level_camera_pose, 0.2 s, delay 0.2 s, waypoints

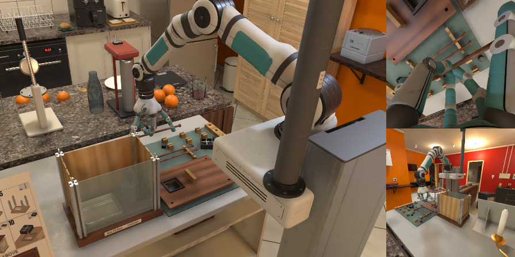R -138 759 1180, 7 99 -12, -52 14 84, 5, tips 0 -10 146, 100 -32 140, 6 9 146, -7 9 146, -90 -29 145. Base. Camera 935, 2 53 85, 100 -5 0
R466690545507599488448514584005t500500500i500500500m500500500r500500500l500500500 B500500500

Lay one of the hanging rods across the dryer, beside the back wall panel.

R453672533506599490448511585000t500511493m494490493r506491494
